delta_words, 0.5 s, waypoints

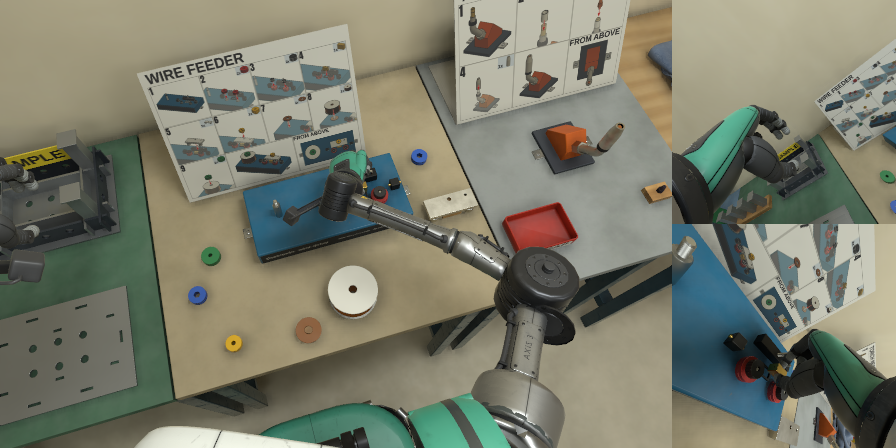R 20 892 492, 41 91 12, -26 -1 97, 1, tips 15 36 124, 16 58 125, 7 45 63, -10 43 56, -22 41 51. L -408 542 275, -7 93 36, 18 37 -91, 43, tips 15 -18 124, 24 -76 126, 6 -76 126, -10 -40 66, -22 -39 60. Camera 986, -3 91 41, 100 3 0

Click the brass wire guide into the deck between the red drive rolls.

R left 1 down 12 near 2 tipaway 5 ccw 2 tipleft 2 close 1t503523491i505476490r500500500l500500500 L right 0 open 1t500500500i500499500m500500500r500500500l500500500
